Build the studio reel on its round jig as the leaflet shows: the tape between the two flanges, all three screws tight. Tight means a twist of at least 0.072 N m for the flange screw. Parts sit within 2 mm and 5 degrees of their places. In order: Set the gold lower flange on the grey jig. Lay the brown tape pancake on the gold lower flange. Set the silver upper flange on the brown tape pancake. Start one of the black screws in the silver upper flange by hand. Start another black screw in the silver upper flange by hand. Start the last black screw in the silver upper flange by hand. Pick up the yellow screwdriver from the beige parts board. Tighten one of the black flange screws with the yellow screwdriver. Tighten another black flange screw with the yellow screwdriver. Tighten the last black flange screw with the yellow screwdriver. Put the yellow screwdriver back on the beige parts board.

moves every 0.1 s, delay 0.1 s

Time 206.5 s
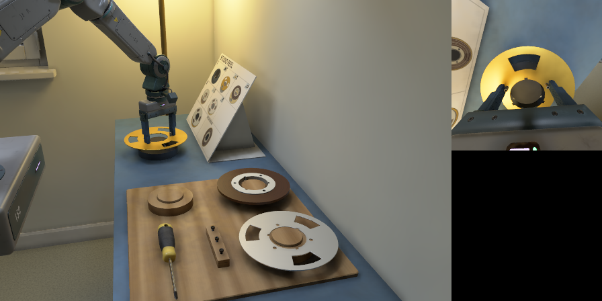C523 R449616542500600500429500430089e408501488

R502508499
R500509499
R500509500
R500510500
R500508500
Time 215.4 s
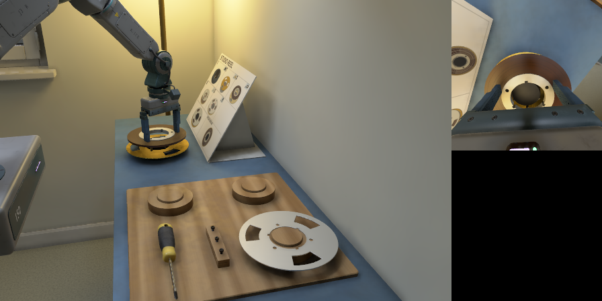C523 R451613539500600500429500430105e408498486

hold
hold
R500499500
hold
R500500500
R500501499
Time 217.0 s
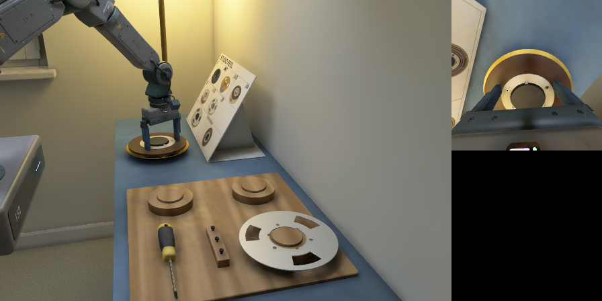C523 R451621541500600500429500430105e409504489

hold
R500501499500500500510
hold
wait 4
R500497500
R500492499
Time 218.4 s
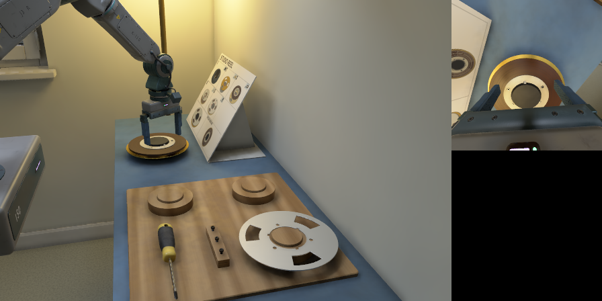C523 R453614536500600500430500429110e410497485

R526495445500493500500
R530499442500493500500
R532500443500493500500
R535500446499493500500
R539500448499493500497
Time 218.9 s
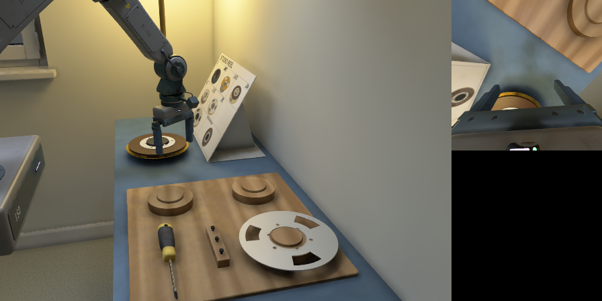C523 R466611510500600501438501421110e420486472

R541500450500493500500
R542500450500493500497
R542500450500493500500
R542500450500493500500
R542500450499493500500
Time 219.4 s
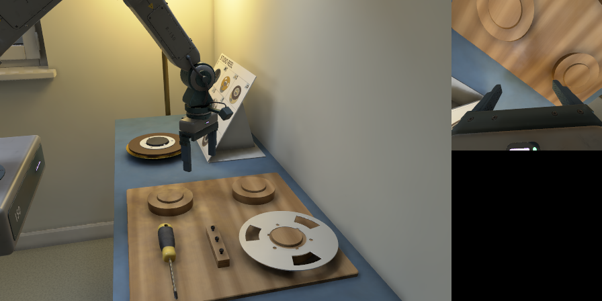C523 R486611484500600500449500414104e436485458

R543499450499493500500
R542500451500493500500
R542500450500493499500
R542500450500493499500
R542499451500493500500
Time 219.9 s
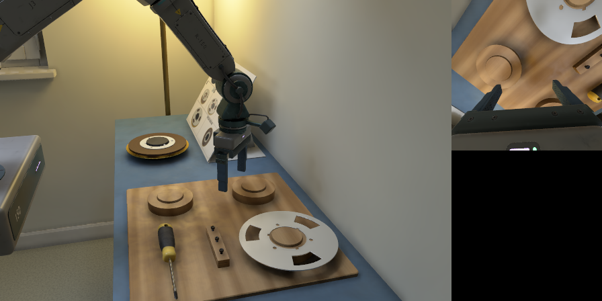C523 R507611459500600500460500408104e449488443

R542500451500493500500
R542500450500493500500
R542500450500493499500
R542500451500493499500
R538503455500494500500
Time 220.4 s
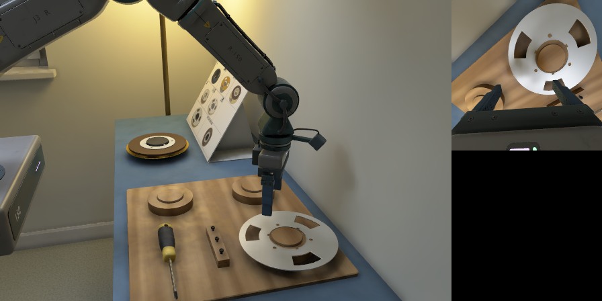C523 R528611434500600500472500404104e461497426

R534506460499494500500
R525507471
R516506481500497499500
R507503492
hold
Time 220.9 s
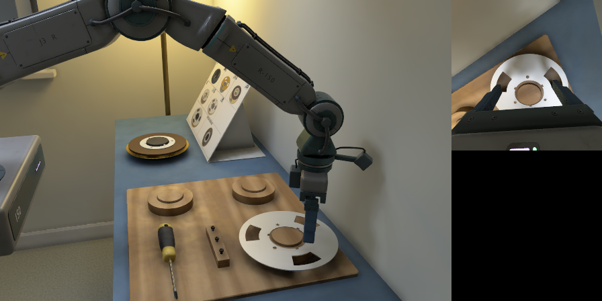C523 R543614417500600500480500402104e468509415

hold
hold
hold
R500504500
R500508501
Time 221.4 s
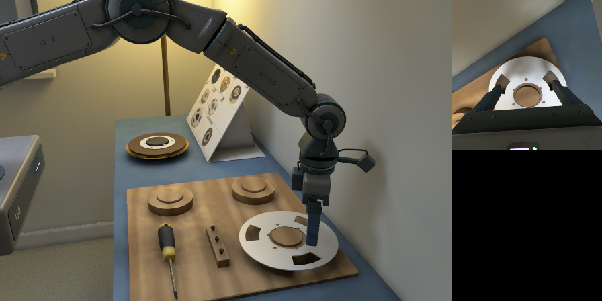C523 R544614416500600500481500402104e468510415

R500513501
R500514501
R499514501
R500511501
R500509500
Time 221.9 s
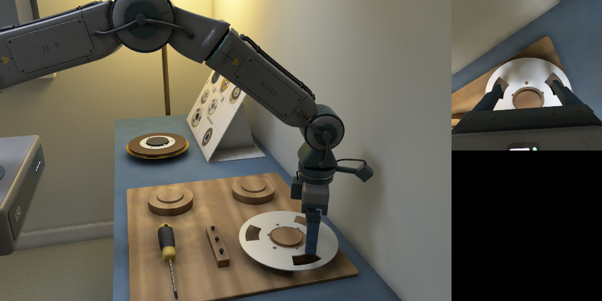C523 R544620416500600500481500402104e470513415

R500507500
hold
R500501500
R500500500500500500460
R500500500500500500460
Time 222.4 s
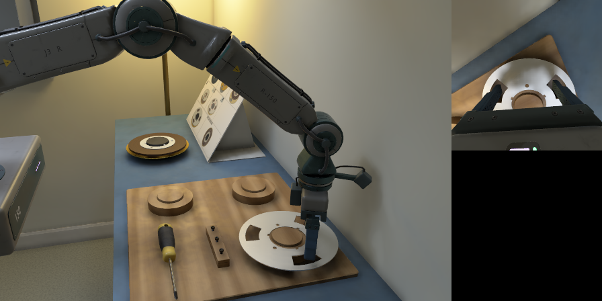C523 R544623417500600500481500402104e470515415

R500499500500500500460
R500499500500500500490
R500499500500500500490
R500500500500500500490
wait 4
R500496500
R499491501
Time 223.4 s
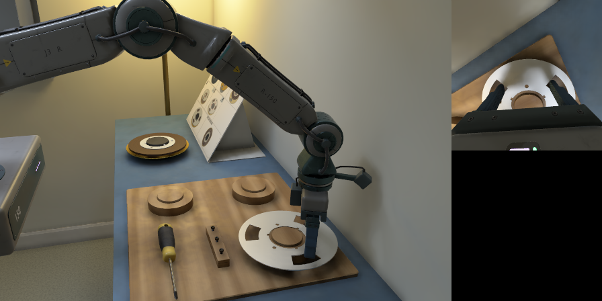C523 R544623417500600500481500402092e470515415

R495483506
R489479513500499500500
R481479523500497500500
R473483532500496501500
R467490539500496501500
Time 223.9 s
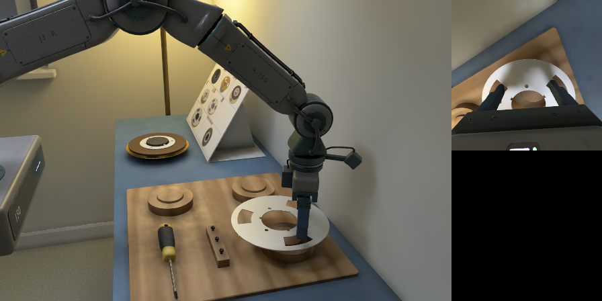C523 R539615423501600500483500401092e467507418

R464496542500496501500
R463499544500496501500
R463500544500495501500
R463500544500495500500
R464500543500495500500
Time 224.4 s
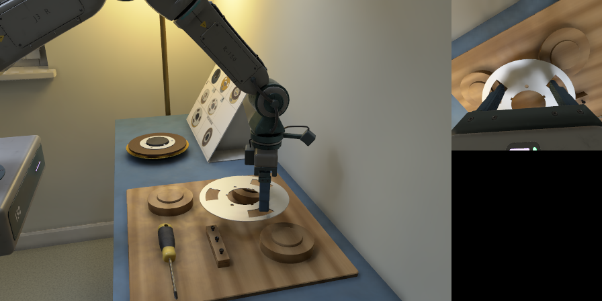C523 R521613445500600500491500400092e459494430

R464499544500496500500
R463500544500496501500
R463499544500495501500
R463500543500495501500
R464499544500495500500
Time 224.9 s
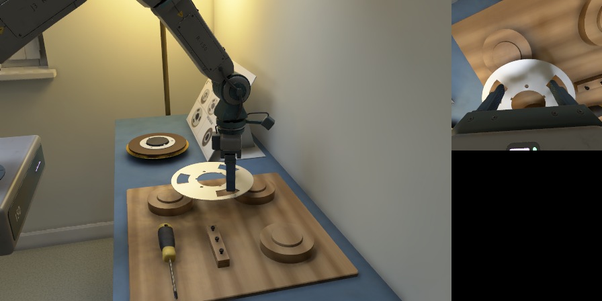C523 R502613466500600500499500400092e449488443

R463500544500496500500
R463499544501496500500
R463500544501495501500
R463499543500495501500
R463500544500495500500
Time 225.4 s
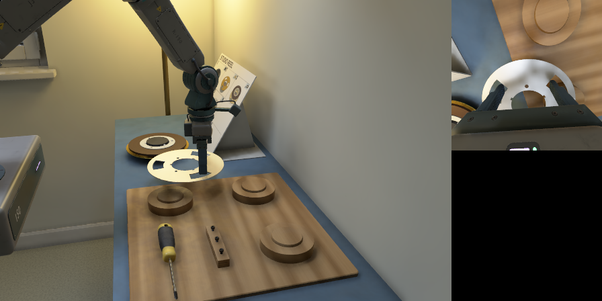C523 R484613489500600500507500400092e439486455

R464499544500496500500
R466499545500496500500
R472499548500495501500
R476500551500495501500
R481500553501495500500
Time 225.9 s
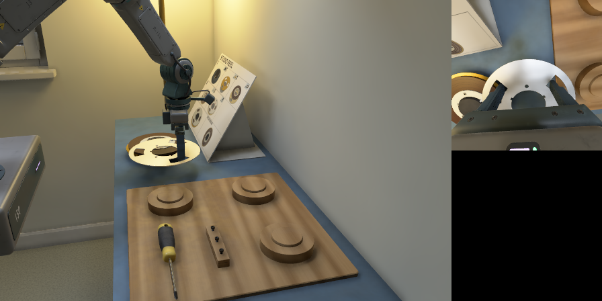C523 R466613514499600499515500401092e427489470

R484500554501496500500
R485500554500496500500
R485502553500496500500
R486506547501496500500
R488509539501496500500
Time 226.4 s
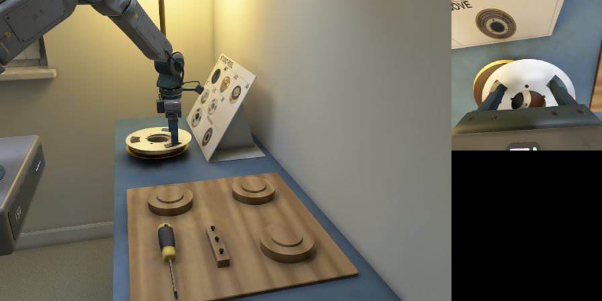C523 R459614539500600500522500402092e422498480

R493509526
R496507515
R499504505
hold
hold
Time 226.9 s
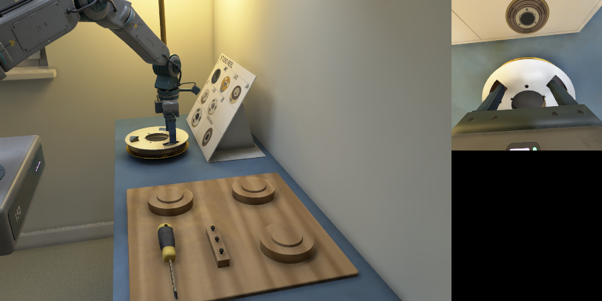C523 R457617549500600500524500403092e420508486

hold
R500501500
R500503500
R500505500
R500506500
R501506500
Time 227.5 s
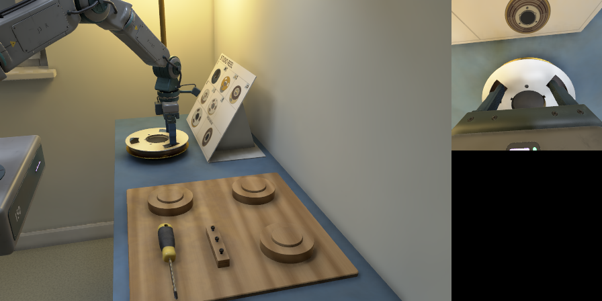C523 R457619549500600500524500403092e420509486

R500506500
R500504500
R500503500
R500502500
hold
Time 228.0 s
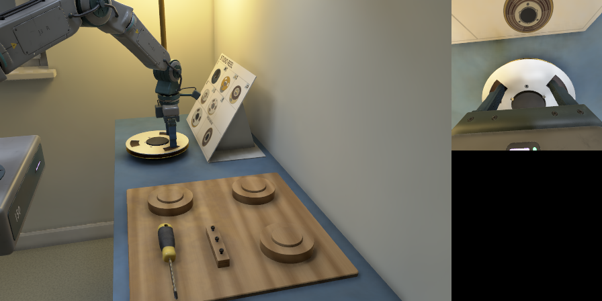C523 R457621549500600500525500403092e421511487

hold
R500502499500500500510
R500502499500500500509
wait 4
R500497500
R500492499500500500500
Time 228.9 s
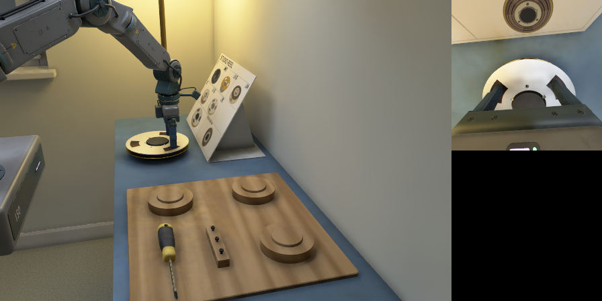C523 R457621549500600500525500403101e421511487

R502484494
R504478487
R509477472500501500500
R513482458
R517490445500502500500
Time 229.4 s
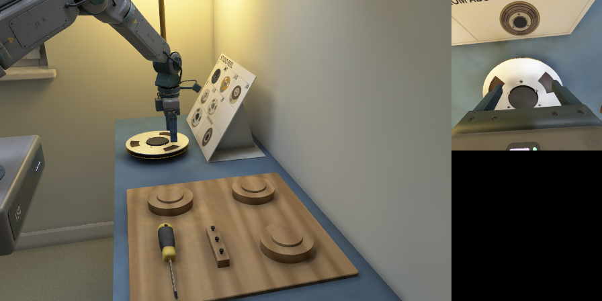C523 R458614544500600500524500403101e421503483

R519496439500502500496
R520499435500502500500
R520499434500502500474
R520500434499502500500
R520500434499502500465
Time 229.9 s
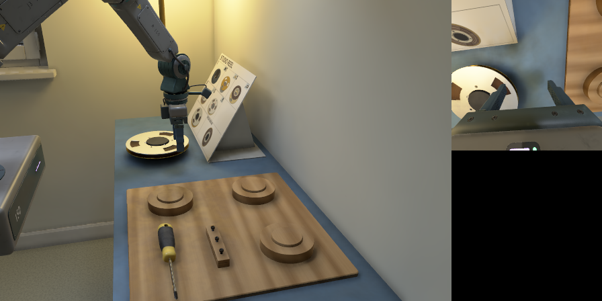C523 R467611513500600501521501402070e428487468

R520500435499502500500
R520500434500502500482
R520500435500502500500
R520500435500502500500
R519500435499502500500
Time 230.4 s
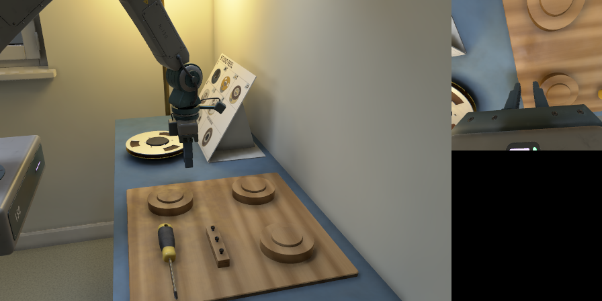C523 R477611480500600500518500402024e436479451

R520500434499502500500
R520500434500502500500
R520500434500502500500
R520501435500502500500
R519503436499502500500
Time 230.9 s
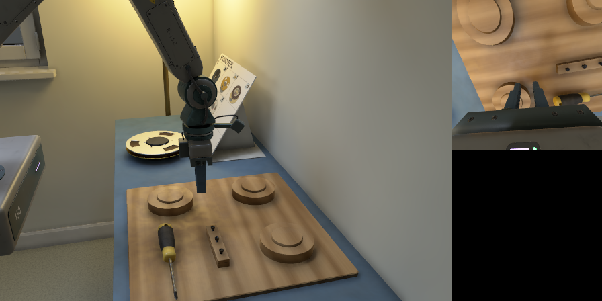C523 R487611447500600500514500401024e444477432

R518508440499502500500
R516512448500502500500
R511512462
R507510476500501500500
R503505489
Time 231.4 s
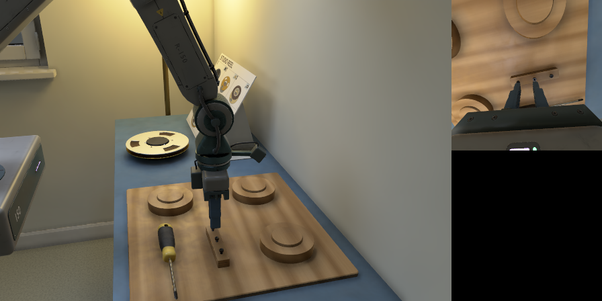C523 R496615419500600501511501401024e452480413

hold
hold
hold
hold
R500503500
R500507500
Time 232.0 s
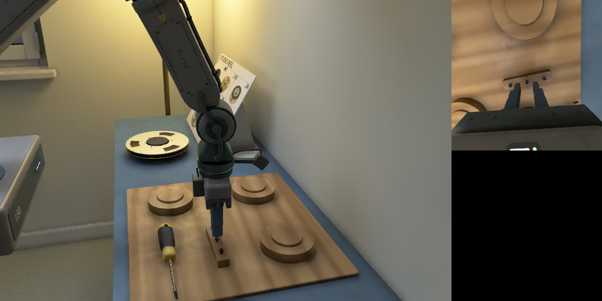C523 R496616417500600500511500401024e452481413

R500510500
R500511499
R500509499
R500506500
hold
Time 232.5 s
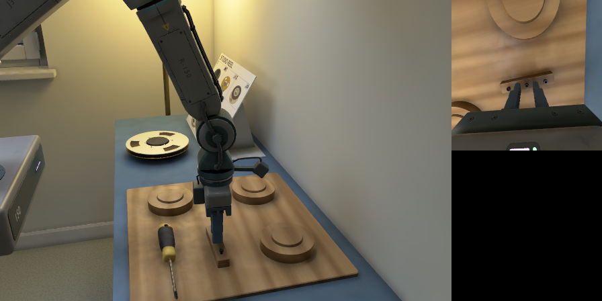C523 R496621417500600500511500401024e455484413

hold
hold
R500500499500500500476
hold
R500500500
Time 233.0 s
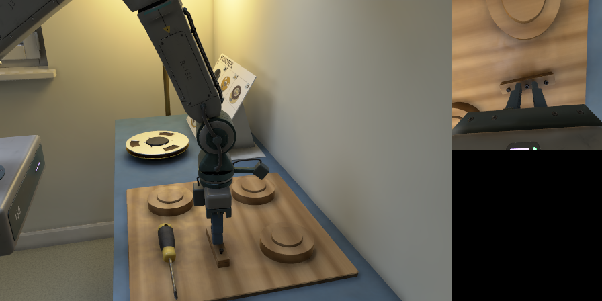C523 R496621417500600500511500401008e455484413

hold
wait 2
R500496500
R499491502500498500500
R495482510500491500500
R491476520500481500500
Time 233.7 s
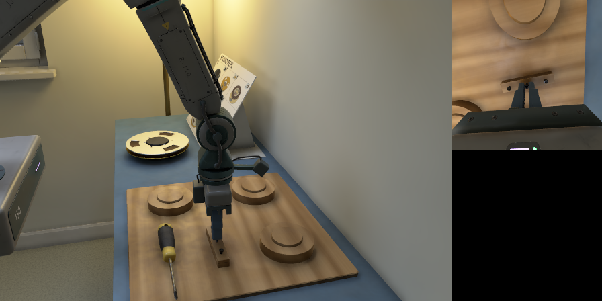C523 R496619417500600500513500401008e454483413

R486475533499468500500
R481479543499458500500
R478486552500451500500
R476492556500447500500
R476498557500446500500
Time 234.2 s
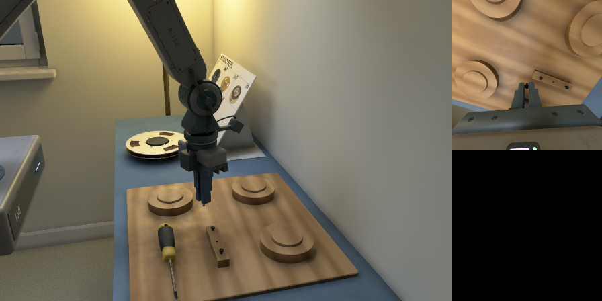C523 R487609437500600500571500429008e446475418

R476500557500445500500
R475500558500445500500
R476500557500445500500
R475500557500446500500
R475500557500446500500
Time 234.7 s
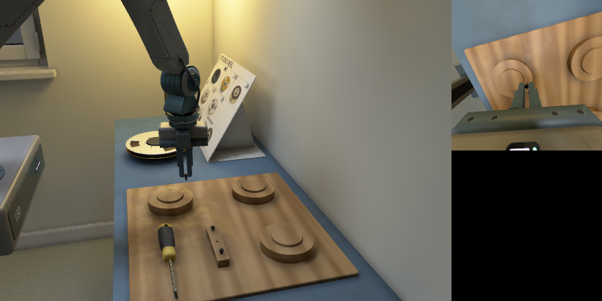C523 R474609469500600500596500528008e445477429

R476500558500446500500
R476500558500445500500
R476500558500445500500
R475500557500445500500
R475500557500446500500
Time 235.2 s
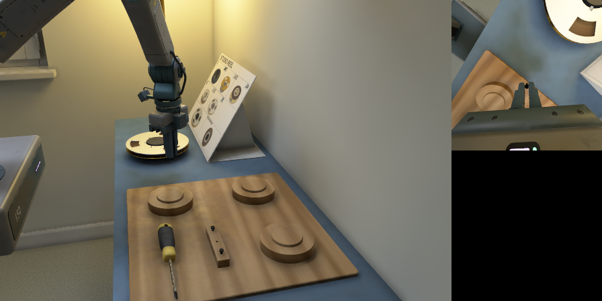C523 R461609498500600500532500595008e448485440

R476500557500446500500
R476500557500445500500
R475500557500445500500
R475500557501445500500
R475500557501445500500e498535532
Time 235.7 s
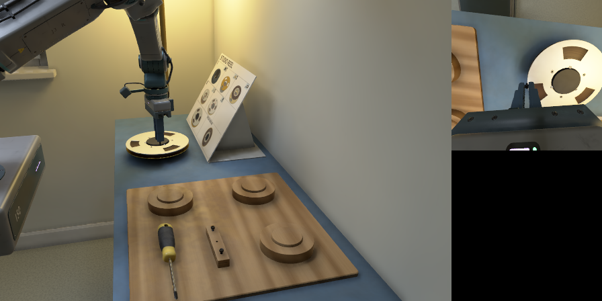C523 R450609524500600499449500586008e450496452

R476500556500445500500e494537534
R477500554500447500500e489536536
R480502547500455500500e486532532
R484506537501464500500
R490509522501478500500
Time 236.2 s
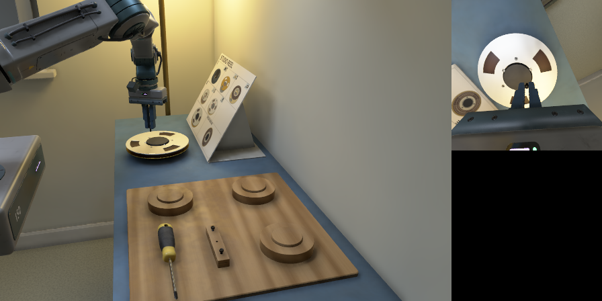C523 R439609550500600499401500516008e446514469

R495510511501489500500
R499509503
R500507500500498500500
hold
hold
